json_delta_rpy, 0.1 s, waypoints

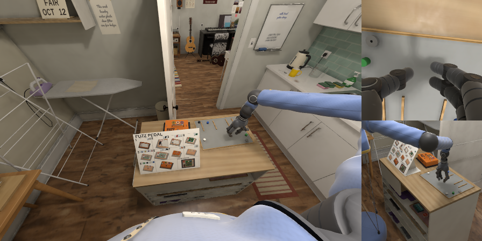R 670 -520 83, 3 1 -100, -7 100 1, 28, tips 0 -26 176, 15 24 178, -15 25 178. Base. Camera 136 -20 868, 68 -8 -73, -13 -99 -1

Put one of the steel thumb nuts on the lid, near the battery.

{"arm": {"position": {"x": -26.2, "y": -75.4, "z": -5.6}, "rotation": {"roll": -0.6, "pitch": 1.3, "yaw": -13.6}, "thumb": {"thumb_x": 0.0, "thumb_y": -0.1, "thumb_z": 0.0}, "index": {"index_x": 0.0, "index_y": 1.3, "index_z": -0.1}, "middle": {"middle_x": 0.0, "middle_y": 0.1, "middle_z": -0.1}}, "base": {"forward": 0.0, "left": -0.1, "turn_left": -0.1}}
